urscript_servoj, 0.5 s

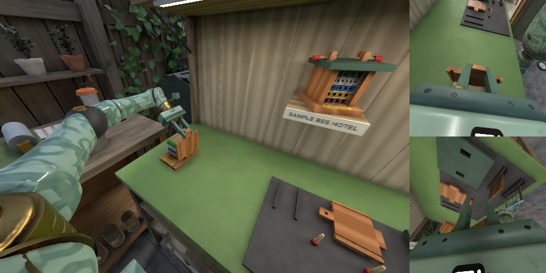R joints 115 78 -98 87 -96 111 -155, 462 -424 1039, 1 47 -88, -76 -57 -31, 31. L joints 97 61 -90 55 -75 118 -138, 530 390 1017, -5 -82 -58, -100 6 0, 30. Torso joints 284. Base. Head 34 34. Camera 162 49 1337, 68 46 -57, 56 -83 0
servoj([2.0135, 1.3539, -1.7141, 1.5239, -1.6734, 1.9448, -2.7081]) # right
rq_move(184) # right
servoj([1.6881, 1.0651, -1.5786, 0.9591, -1.3087, 2.0584, -2.4030]) # left
rq_move(187) # left
set_torso([0.284])
set_base([0.000, 0.000, 0.0000])
set_head([0.5894, 0.6020])

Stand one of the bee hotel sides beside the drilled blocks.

servoj([1.6882, 1.0538, -1.5952, 0.8995, -1.3308, 2.1065, -2.4688]) # left
rq_move(255) # left
